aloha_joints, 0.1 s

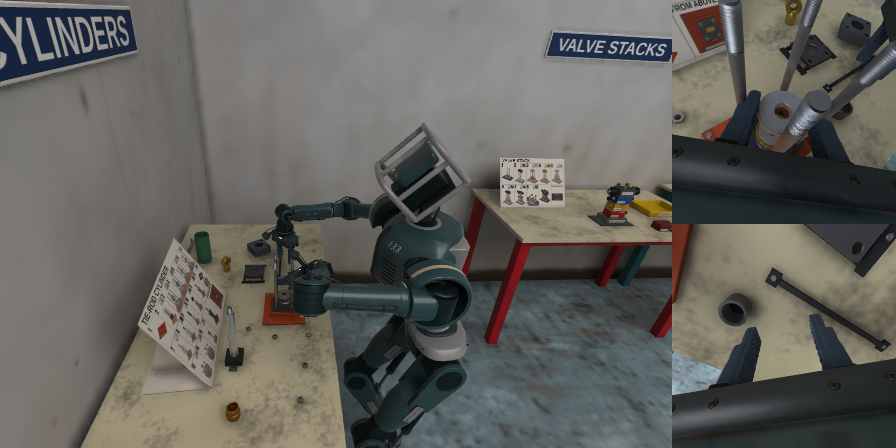R joints 38 61 -36 100 -111 99 -18, 438 -381 82, 0 0 -100, 70 -71 0, 52. L joints 95 3 -116 109 19 -53 -80, 433 -162 144, 60 -59 -54, -70 -71 0, 48. Torso joints 392. Base. Camera 395 924 967, -11 -87 -48, -99 9 5
[1.660, 0.051, -2.019, 1.896, 0.333, -0.922, -1.404, 0.44, 0.668, 1.065, -0.636, 1.743, -1.944, 1.726, -0.322, 0.47, 0.392, 0.000, 0.000, 0.000]

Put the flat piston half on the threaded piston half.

[1.570, 0.037, -2.060, 1.846, 0.233, -0.919, -1.378, 0.40, 0.668, 1.065, -0.635, 1.743, -1.944, 1.725, -0.322, 0.47, 0.392, 0.000, 0.000, 0.000]
